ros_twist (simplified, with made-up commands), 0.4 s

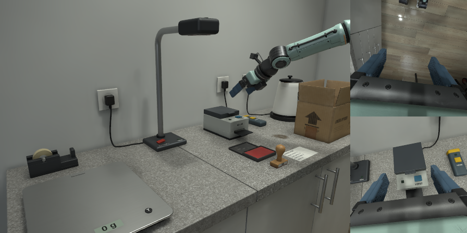R 117 -694 210, 1 -74 -67, -100 -1 0, 94. L 297 -5 303, 0 0 -100, 0 100 0, 94. Camera 936 14 403, -53 -80 -28, -83 56 -1

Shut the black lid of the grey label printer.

finished: true
